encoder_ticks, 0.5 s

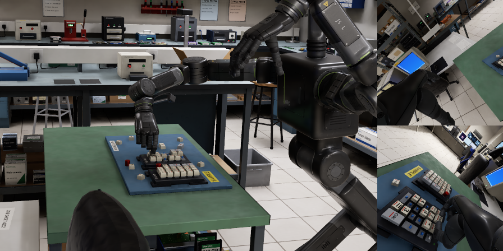R joints 91 28 -96 68 122 -60 -60, 558 -74 53, 0 0 -100, 0 100 0, 5, tips 18 32 107, 18 60 108, 6 45 63, -10 43 56, -22 42 51. L joints 124 72 -68 90 88 -105 18, 419 442 413, 0 0 -100, -100 0 0, 96, tips 15 12 123, 21 -106 124, 4 -106 125, -13 -107 122, -28 -104 102. Torso joints 252. Base. Camera 909 1575 589, -27 -93 -25, -96 27 4
3083,2364,959,2820,3437,1361,1361,5,18,32,107,18,60,108,6,45,63,-10,43,56,-22,42,51,3459,2862,1276,3077,3046,852,2255,96,15,12,123,21,-106,124,4,-106,125,-13,-107,122,-28,-104,102,252,0,0,2048

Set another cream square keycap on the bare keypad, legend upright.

3072,2359,960,2812,3429,1367,1348,8,18,30,107,18,62,109,7,45,63,-10,43,55,-21,42,51,3458,2862,1275,3077,3046,852,2255,96,15,12,123,21,-106,124,4,-106,125,-13,-107,122,-28,-104,102,252,0,0,2048
